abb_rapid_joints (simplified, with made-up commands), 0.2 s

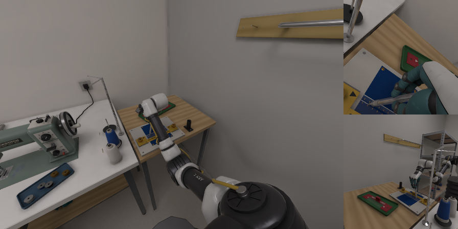R joints 41 10 92 8 -96 4, 592 -302 103, 0 1 -100, 100 -9 0, 2, tips 15 39 124, 25 55 125, 7 55 125, -10 43 56, -22 42 51. Torso joints 443. Base. Head -38 35. Camera 62 -57 567, 65 -50 -58, -61 -79 0
MoveAbsJ [40.7,10.4,92.5,7.7,-96.1,4.2], v10, fine, tool0;
g_MoveTo 1.7;
Set_thumb [14.9,38.6,123.7];
Set_index [24.7,55.2,124.6];
Set_middle [6.5,55.4,125.5];
Set_ring [-9.9,43.1,56.1];
Set_little [-21.9,41.5,50.7];
Set_torso [443.4];
Set_base [0.0,0.0,0.0];
Set_head [-37.6,34.9];

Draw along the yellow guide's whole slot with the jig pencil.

MoveAbsJ [40.5,12.3,92.2,9.4,-95.6,4.1], v60, fine, tool0;
g_MoveTo 0.0;
Set_thumb [17.1,52.7,118.7];
Set_index [21.6,47.7,122.4];
Set_middle [5.7,46.9,121.4];
Set_ring [-10.0,42.9,56.0];
Set_little [-21.6,41.5,50.6];
Set_base [-0.1,0.1,0.0];
